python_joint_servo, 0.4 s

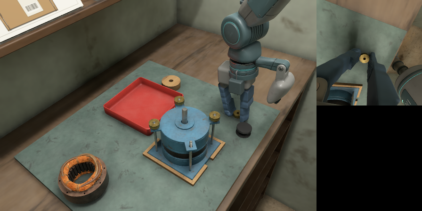R joints 47 43 105 -5 40 -110, 371 -383 24, -12 5 -99, -91 39 13, 23. Torso joints 248. Camera 412 180 545, 25 -70 -66, -96 -28 -6
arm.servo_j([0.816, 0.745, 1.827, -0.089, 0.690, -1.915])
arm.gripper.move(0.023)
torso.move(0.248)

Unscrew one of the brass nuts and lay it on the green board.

arm.servo_j([0.815, 0.748, 1.825, -0.089, 0.690, -1.914])
arm.gripper.move(0.038)
